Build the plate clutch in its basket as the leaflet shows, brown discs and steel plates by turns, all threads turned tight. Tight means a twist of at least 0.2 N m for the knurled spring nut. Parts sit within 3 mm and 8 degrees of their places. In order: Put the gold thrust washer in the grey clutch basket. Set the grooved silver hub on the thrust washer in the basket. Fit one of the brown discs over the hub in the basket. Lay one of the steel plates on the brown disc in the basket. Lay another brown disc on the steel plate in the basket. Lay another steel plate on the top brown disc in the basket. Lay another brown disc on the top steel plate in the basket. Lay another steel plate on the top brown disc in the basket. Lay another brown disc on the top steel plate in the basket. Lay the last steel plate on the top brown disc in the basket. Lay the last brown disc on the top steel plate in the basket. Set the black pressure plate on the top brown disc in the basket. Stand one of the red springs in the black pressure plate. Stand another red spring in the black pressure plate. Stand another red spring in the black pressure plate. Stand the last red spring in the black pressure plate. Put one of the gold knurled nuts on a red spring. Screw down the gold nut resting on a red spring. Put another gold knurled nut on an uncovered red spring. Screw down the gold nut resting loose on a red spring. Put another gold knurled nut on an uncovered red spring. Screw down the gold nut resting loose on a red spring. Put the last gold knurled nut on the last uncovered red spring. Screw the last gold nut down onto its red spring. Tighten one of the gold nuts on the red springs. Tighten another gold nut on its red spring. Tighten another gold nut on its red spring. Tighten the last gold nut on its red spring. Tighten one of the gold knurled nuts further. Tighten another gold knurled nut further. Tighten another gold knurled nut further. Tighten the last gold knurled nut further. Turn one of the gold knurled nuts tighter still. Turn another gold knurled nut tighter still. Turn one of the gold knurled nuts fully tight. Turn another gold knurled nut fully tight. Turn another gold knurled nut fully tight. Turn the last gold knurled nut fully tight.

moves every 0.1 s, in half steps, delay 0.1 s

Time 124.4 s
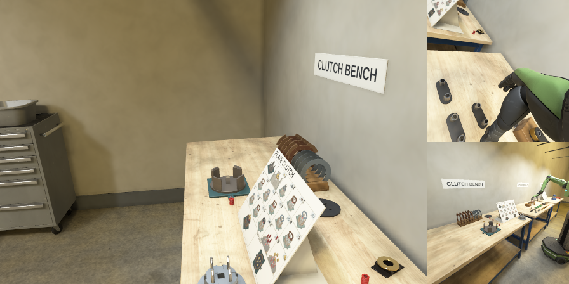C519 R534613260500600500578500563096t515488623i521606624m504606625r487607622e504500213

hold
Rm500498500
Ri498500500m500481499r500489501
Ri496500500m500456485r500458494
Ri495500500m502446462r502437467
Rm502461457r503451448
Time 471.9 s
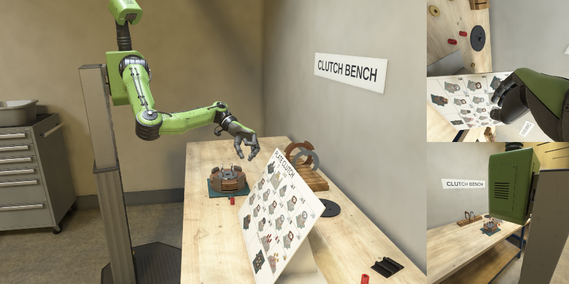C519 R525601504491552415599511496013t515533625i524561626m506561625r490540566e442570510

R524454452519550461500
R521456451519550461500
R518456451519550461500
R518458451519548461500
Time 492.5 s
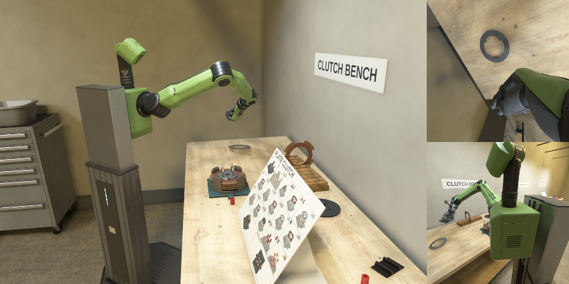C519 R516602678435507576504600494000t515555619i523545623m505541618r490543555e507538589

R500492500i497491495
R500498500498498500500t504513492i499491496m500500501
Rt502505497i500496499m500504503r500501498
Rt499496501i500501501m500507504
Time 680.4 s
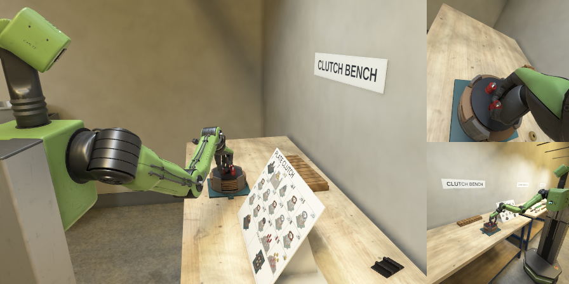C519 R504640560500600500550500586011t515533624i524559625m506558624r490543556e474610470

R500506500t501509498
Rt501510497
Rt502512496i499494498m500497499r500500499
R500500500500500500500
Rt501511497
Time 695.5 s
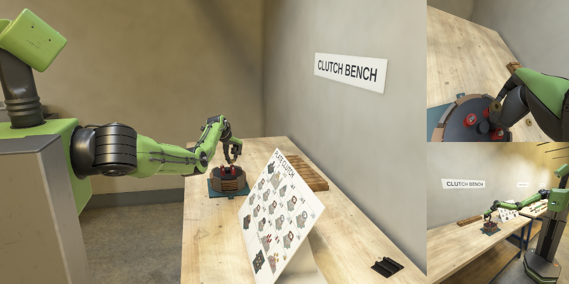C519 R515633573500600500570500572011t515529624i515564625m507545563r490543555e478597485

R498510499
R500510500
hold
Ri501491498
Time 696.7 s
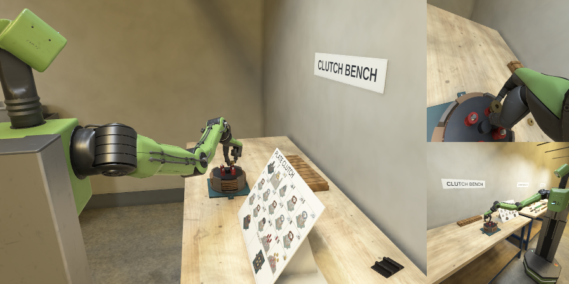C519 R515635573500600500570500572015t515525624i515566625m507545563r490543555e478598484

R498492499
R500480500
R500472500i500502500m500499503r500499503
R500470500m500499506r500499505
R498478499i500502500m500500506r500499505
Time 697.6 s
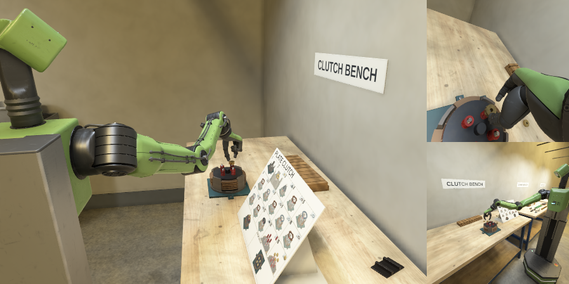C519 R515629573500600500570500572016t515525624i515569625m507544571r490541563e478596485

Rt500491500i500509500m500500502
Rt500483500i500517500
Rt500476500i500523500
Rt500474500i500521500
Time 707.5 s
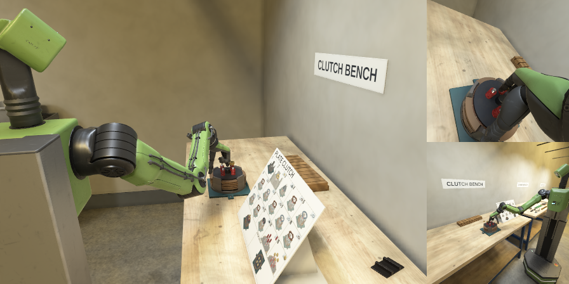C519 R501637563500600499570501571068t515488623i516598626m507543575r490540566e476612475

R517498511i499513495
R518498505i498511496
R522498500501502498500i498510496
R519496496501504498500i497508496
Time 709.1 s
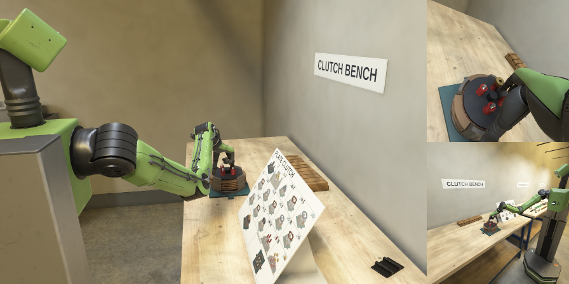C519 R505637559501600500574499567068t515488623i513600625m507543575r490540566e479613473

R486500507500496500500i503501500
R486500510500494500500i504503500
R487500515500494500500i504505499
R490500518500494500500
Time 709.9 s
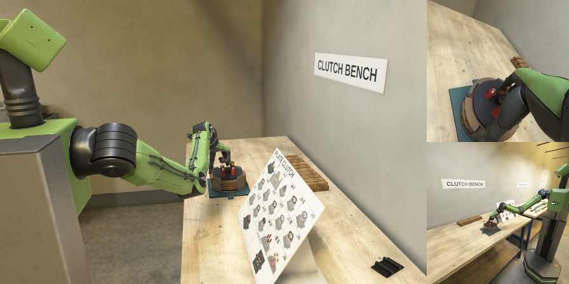C519 R501637563500600500570500572069t515488623i518600626m507543575r490540566e476612475

R512500511
R514498505500502500500
R516498501i498502499
R519500496500504500500i498500500
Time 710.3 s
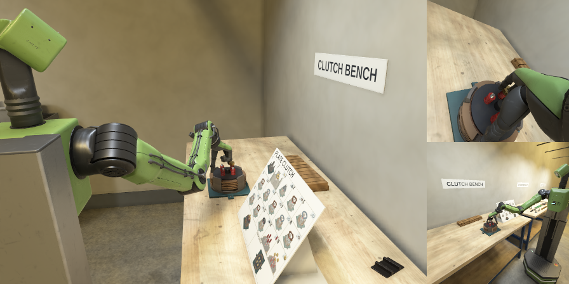C519 R503637565500600500570500572069t515488623i519601625m507543575r490540566e476610477

R520500492500506500500i498499500
R519500486500506500500i497498501
R517500482500506500500i495497501
R516500477498506499500i494495501
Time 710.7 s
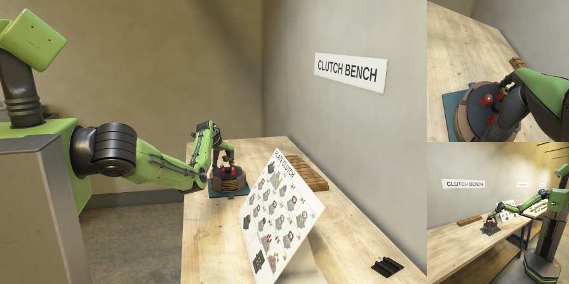C519 R505637565501600500571500570070t515488623i522603625m507543575r490540566e477609477

R512500472498508499500i493492501
R507502471i492490502
R501502469i491485503
R493502471i492481505
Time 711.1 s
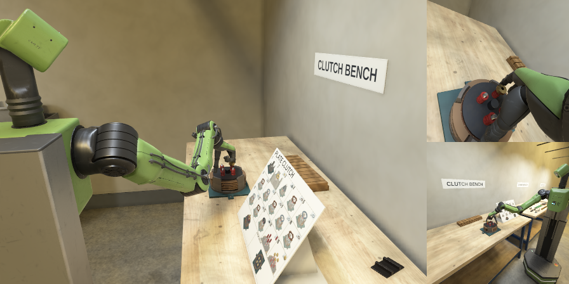C519 R507637563502600500573499569074t515488623i518611621m507543575r490540566e478610475

R483502479i495480505
R481502492i499490502
R483502500i502508499
R486502503499498502500i503513498
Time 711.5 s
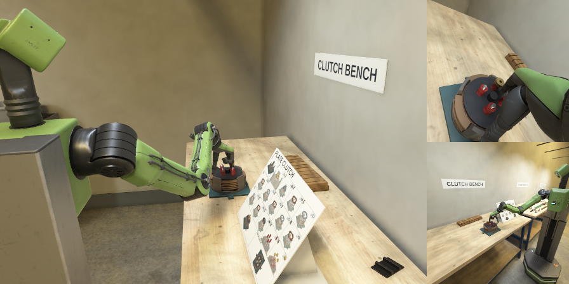C519 R505637559501600499574499568065t515488623i511592627m507543575r490540566e479613473

R486500503500496500500i504511498
R487498508502494501500i504509498
R487498515i505508498
R491498520502494501500i505509498
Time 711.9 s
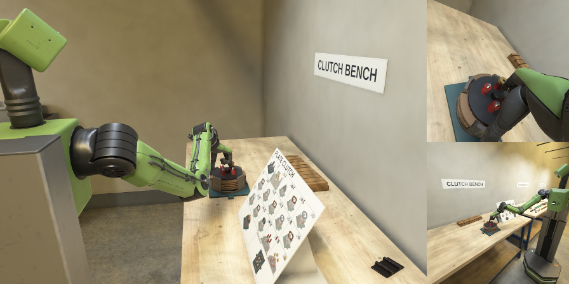C519 R502637559500600499572500569068t515488623i513599625m507543575r490540566e478613473

R495498521i505511497
R502498518i503512496
R507498519501496498500i502514495
R508498513i500514495
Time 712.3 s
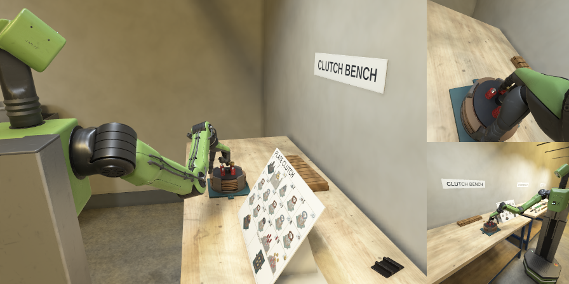C519 R501637563500600500570500571070t515488623i519602625m507543575r490540566e476612475

Ri500510496
R503498499500500500500i499503499
Ri499500500
Ri498498501
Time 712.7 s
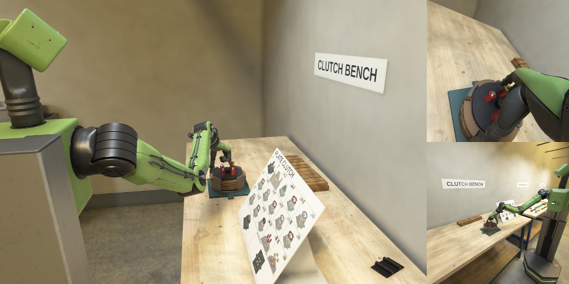C519 R502637564500600500570500572075t515488623i519613621m507543575r490540566e476611476

R503500502i498497501
R509500504i497496502
R514500505500502500500i496495501
R516500501500504500500i496496501
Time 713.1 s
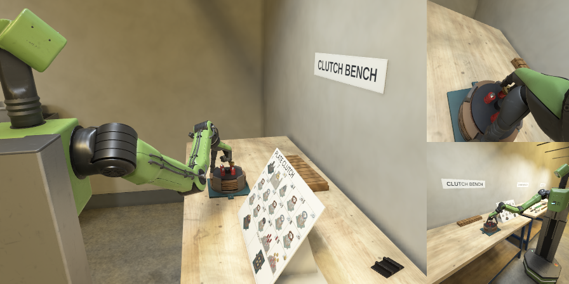C519 R503637565500600500569500572073t515488623i518609623m507543575r490540566e476610477

R518502495i496498500
R518502491500506500500i495500499
R519504486
R518504481498508499500
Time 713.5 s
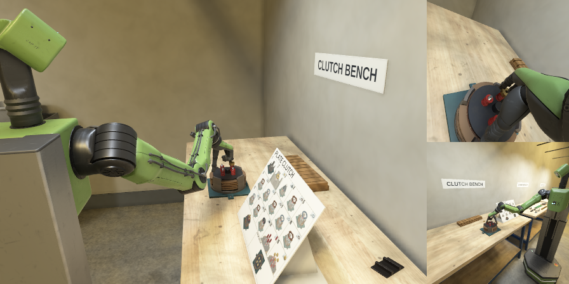C519 R505637566501600500571499571071t515488623i518604624m507543575r490540566e477609477

R514504476i494501499
R511504473497508501500i493498500
R501504474i493495501
R493502478499506502500i496492503
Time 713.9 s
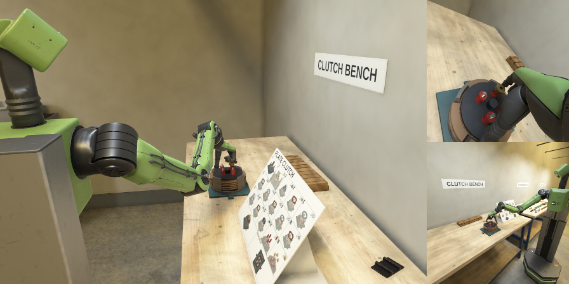C519 R508637563501600500573499568074t515488623i513611621m507543575r490540566e479610476

R488502485i499492503
R485502490500500500500i502494502
R484500494
R484500499500498500500i503499501
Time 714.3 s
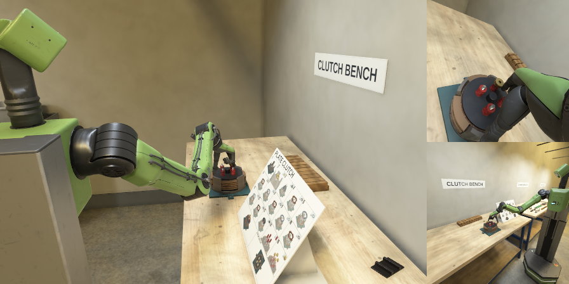C519 R505637559501600500574499567070t515488623i511602624m507543575r490540566e479612473

R483498503499496502500i504501500
R483500508500494500500i505502500
R484498513500494500500i506501500
R488500514500494500500i505506499
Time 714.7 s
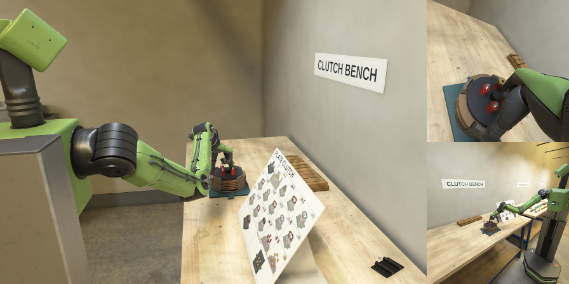C519 R503637559501600500573500569068t515488623i513598626m507543575r490540566e478613473

R492500516i504509498
R496500517500496500500i502510497
R502498518500496500500i502511496
R507500519i501512496
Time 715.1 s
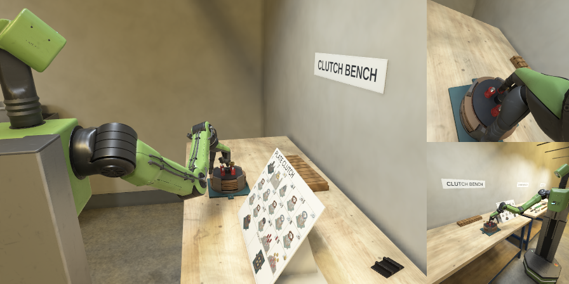C519 R501637562500600499570500571068t515488623i517599626m507543575r490540566e477612475

R512500515i500512495
R515500510i499511496
R515498506i499506497
R516498501501502498500i498504498
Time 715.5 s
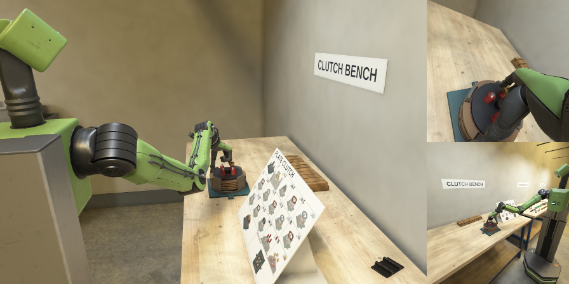C519 R503637565500600499570500572074t515488623i518611622m507543575r490540566e476610477

R514498497501504498500i497500500
R513500495500504500500i497498501
R515498496500504500500i498494502
R517494500500504500500i498493503
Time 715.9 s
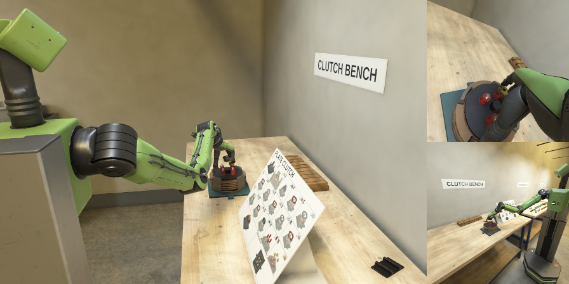C519 R506637565501600500571500570075t515488623i516613621m507543575r490540566e477609477

R515482503i499493503
R513470506i499495502
R518468517500498500500i500498501
R528474531500496500500i501501500
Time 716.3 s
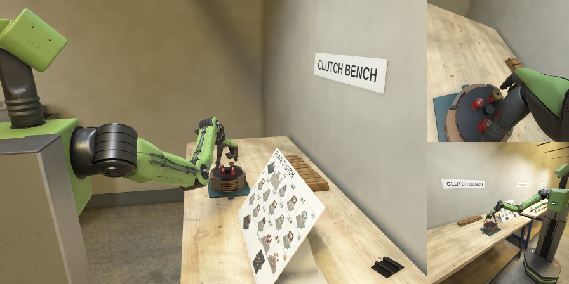C519 R509633566501600500572500569071t515488623i514604624m507543575r490540566e478606478

R530482535500494500500
R524488528
R515494517502498501500
hold
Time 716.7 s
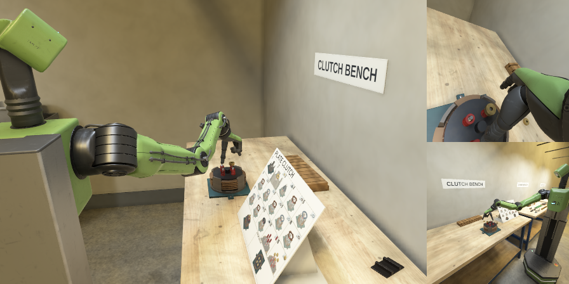C519 R515630572500600499570501572072t515488623i515606624m507543575r490540566e478597484

hold
hold
R508494481500508500500t500505501i500495501
R515490460499518502500t500511501i500488502
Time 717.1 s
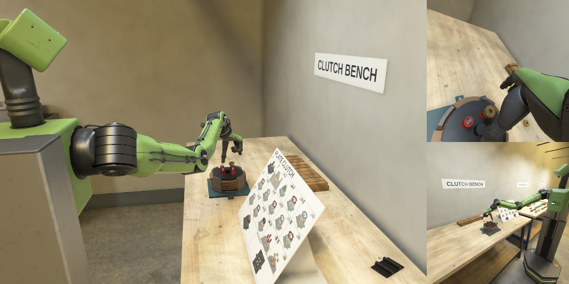C519 R515629572500600500570500571071t515488623i515605624m507543575r490540566e478596485

R522488435499528502500t500512501i500488501
R522490421500534500500t500512500i500487500
R522500414498536499500t500512500i500488500
R520512412498538499500t500512500i500488500
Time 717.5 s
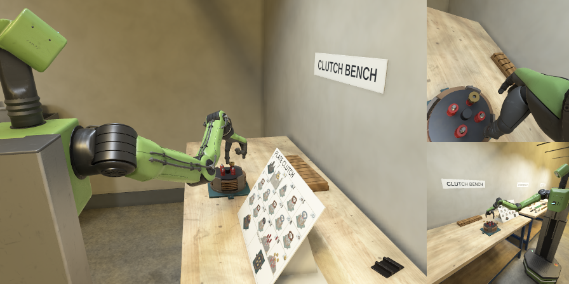C519 R520627559500600500584500555047t515504624i516589625m507543575r490540566e484602478

R518522416498538499500t500512500i500488500
R518530420497538501500t500510500i500495500
R516536426497540501500t500502500i500495500
R514538432499540502500t500502500
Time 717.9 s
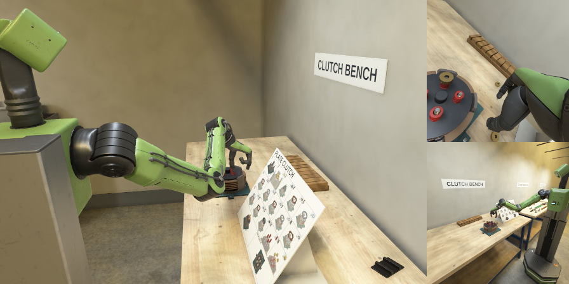C519 R523632542500600499595500530028t515517625i516577625m507543575r490540566e490609466

R513540438500538500500t500500499
R512540443500538500500t500506499i500494499m500500498r500500499
R510540449500536500500t500501500i500498500m499500500r499500500
R506542458500530500500i500502500r500500501
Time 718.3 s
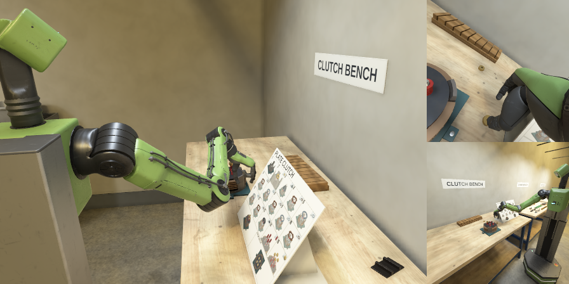C519 R526640529500600500600500502022t515520624i516571625m507543574r490540566e494613458

R504550476m500500501r500500501
R501556491499500502500
R499554497500494500500
R498544499500492500500
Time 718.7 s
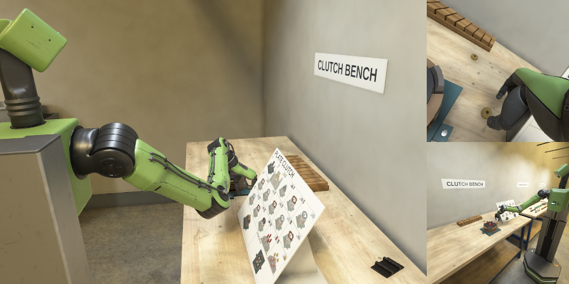C519 R527651525500600500600500494025t515519624i516575625m506543574r490540566e494617454

R498524499
R500508500
hold
hold
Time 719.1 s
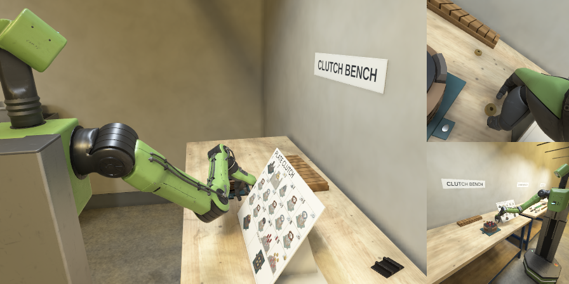C519 R527655525500600500600500497025t515519624i516575625m506543574r490540566e493618452

R500510500500498500500
R500520500500496500500
R498526499500494500500
R500522500500494500500
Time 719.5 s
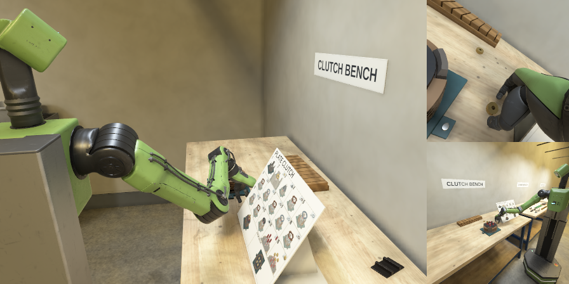C519 R527658525500600500600500499025t515519624i516575625m506543574r490540566e493619452

R500514500
hold
Rt500501500
Rt500505500i500496500
hold
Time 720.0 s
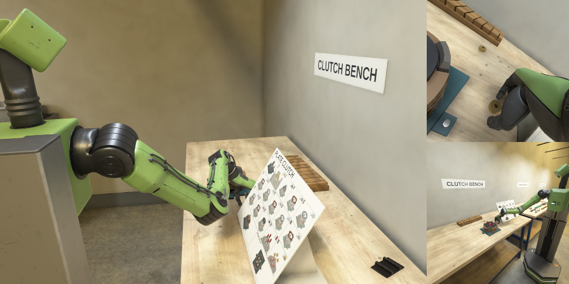C519 R527660525500600500600500501025t515519624i515575625m506543574r490540566e492620451

Rt500505500
Rt500504500i500496500
Rt500504500i500496500
Rt500504500i500496500
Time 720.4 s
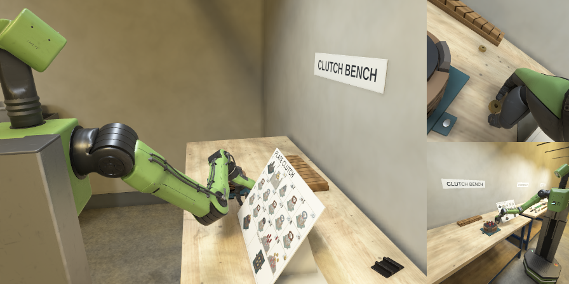C519 R527660525500600500600500501019t515524624i516571625m506543574r490540566e492620451

Rt500505500i500496500
Rt500505500i500495500
Rt500505500i500495500
Rt500505500i500495500
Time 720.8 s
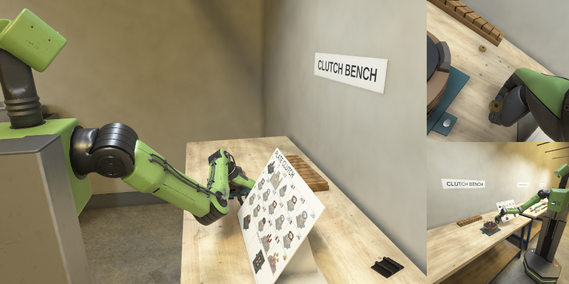C519 R527660525500600500600500501013t515528625i515567626m506543574r490540566e492620451

Rt500504499i500496499r500500499
Rt501508497i501492497m500500498r500500498
Rt501512496i502488496m500500497r500500497
Rm500500497r500500497
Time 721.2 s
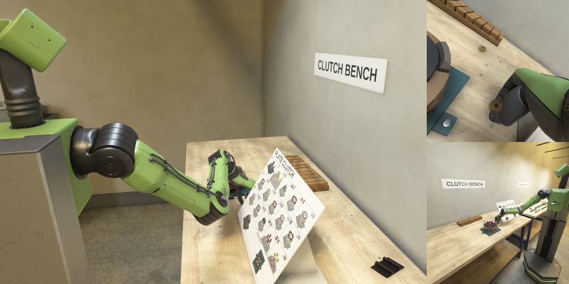C519 R527660525500600500600500501010t515529624i515565625m506543573r490540565e492620451

Ri501490498m500500497r500500497
Rm500500497r500500497
Rm500500497r500500497
hold
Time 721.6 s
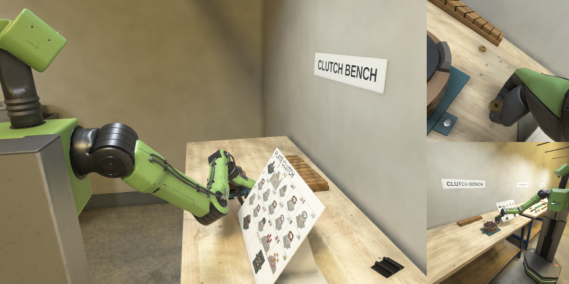C519 R527660525500600500600500501010t515529624i515565625m507544569r490540561e492620451

Ri501490497m500500497r500501497
R500492500500502500500
R500474500500506500500m500500497r500501498
R498456511500502500500
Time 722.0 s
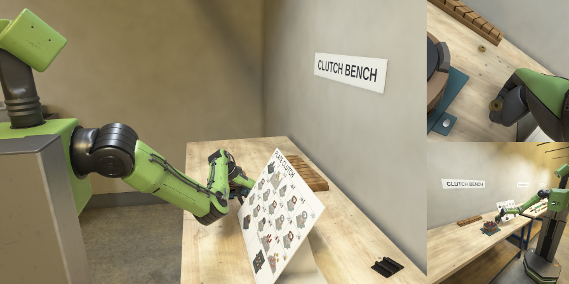C519 R527659524500600500600500500010t515529624i515565625m507544566r490541558e492620451

R494448523500490500500m500501498r500501499
R490446537498476499500
R486444549498468499500
R482442558498464499500m500501499r500501499
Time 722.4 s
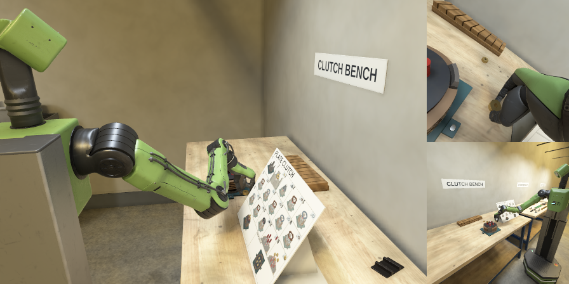C519 R526649530500600499600500510010t515530624i515565625m507544564r490542557e493617455

R481438564500462500500
R477438569500462500500
R473438576502462501500
R471446579502462501500
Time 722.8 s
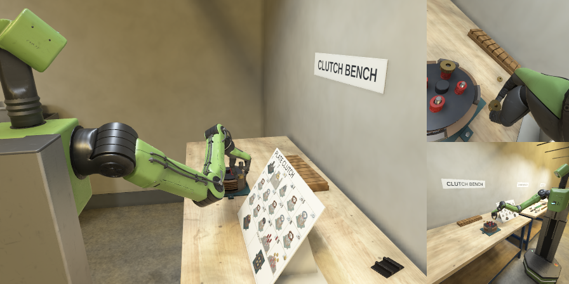C519 R521636544500600499593500536011t515530624i515565625m507545563r490543556e490612464

R471458579503464499500
R474476567503470499500
R482494548503478499500
R488504528500488500500
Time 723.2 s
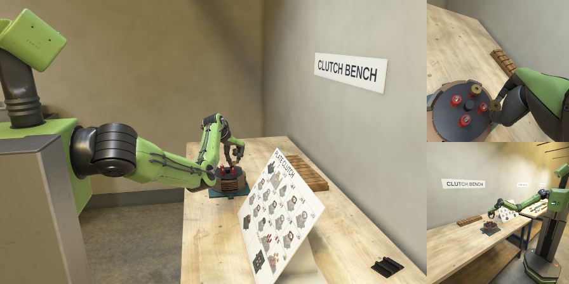C519 R516629559500600500582500558011t515530624i515565625m507545563r490543556e484606475

R495502511500494500500
R498500503
hold
hold
hold
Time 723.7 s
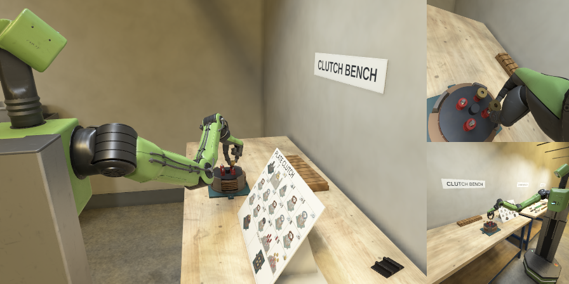C519 R515630561500600500579500561011t515530624i515565625m507545563r490543556e482605477

hold
R499498502
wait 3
R501502498
R501506496500502500500
R502508494
R502510497500502500500
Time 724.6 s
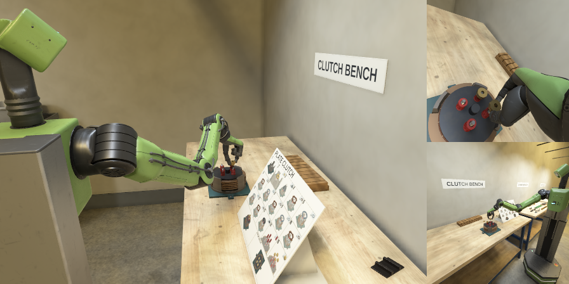C519 R515630561500600500580500560011t515530624i515565625m507545563r490543556e482605477

R502510497
R502512497
R501512498
R498512499
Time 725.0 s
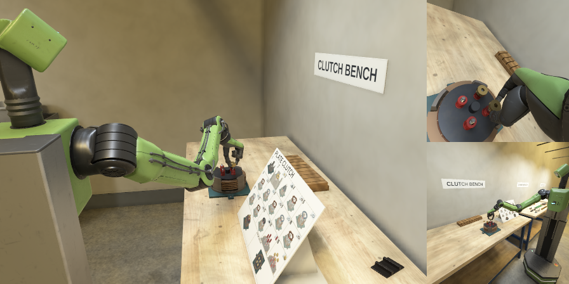C519 R516632560500600500580500560011t515530624i515565625m507545563r490543556e482606476

R498510499
R500510500
R500506500
hold
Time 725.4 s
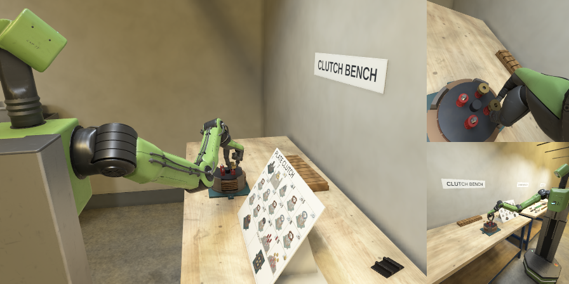C519 R516635560500600500580500560011t515530624i515565625m507545563r490543556e482607475

R500500500
Rt500511497i502489497
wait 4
Rt500506499i501494499
Rt500501500i500499500
Rt500499500i500501500
Rt500498500i500502500
Rt500498500i500502500
hold
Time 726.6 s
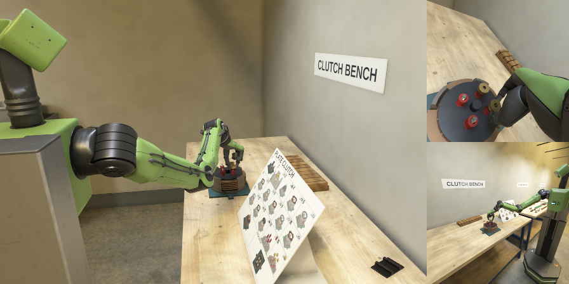C519 R516635560500600500580500560014t515527624i515567625m507545563r490543556e482607475

Rt500498500m500500501r500500501
Rm500499505r500498505
R498494499m500500506r500499505
R498480499t500499500m499500506r500499505
R500472500m499500503r500499505
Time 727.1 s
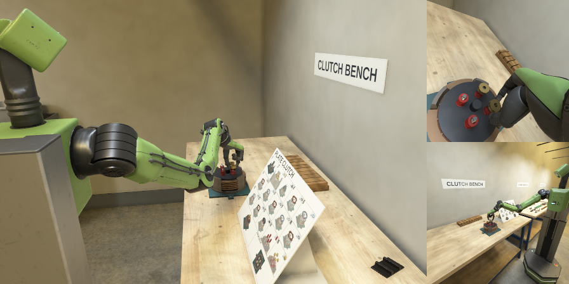C519 R515634560500600500580500560016t515525624i515568626m507545568r490542560e482607475

R499470502m500500502r500499504
R500478500m500500502r500499503
R500488500m500500502
Rm500500502
